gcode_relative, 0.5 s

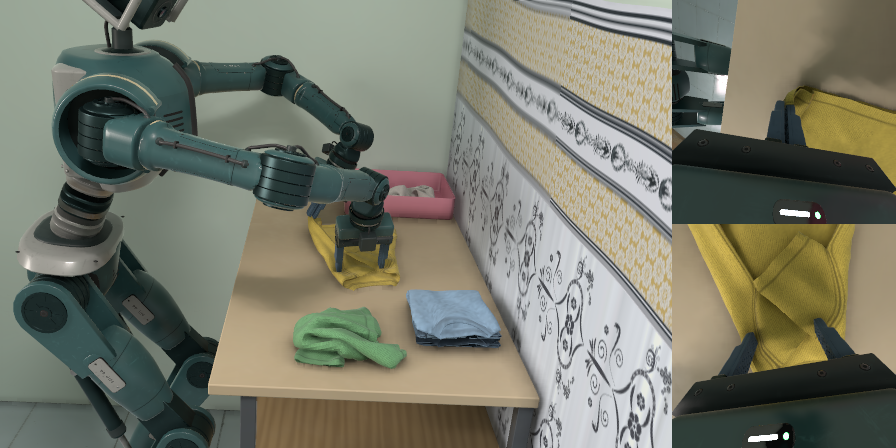R 504 -27 21, 1 35 -94, 99 12 6, 80. L 410 189 52, -43 3 -90, 90 11 -42, 2. Base. Camera 336 -1390 646, 8 93 -37, 100 -6 6

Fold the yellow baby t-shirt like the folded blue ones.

T1 G91 G1 X0.0 Y0.0 Z0.0 A0.0 B0.0 C0.0 S80.3
T2 G91 G1 X27.2 Y4.3 Z-7.9 A-1.9 B7.5 C0.8 S0.0
